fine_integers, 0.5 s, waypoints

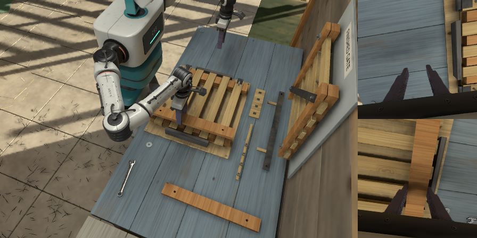R 361 -213 97, 0 0 -100, 1 -100 0, 49. L 390 329 128, 0 0 -100, 0 -100 0, 48. Base. Camera 594 -849 1023, -21 55 -81, 93 36 0
36063,-21283,9745,-31376,-98,30,4905,38994,32926,12792,31384,-61,-23,4808,0,0,0

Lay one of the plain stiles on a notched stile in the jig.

36099,-21359,8906,-31389,26,24,3816,38976,32906,12816,31384,-59,-24,4808,-1,-2,1
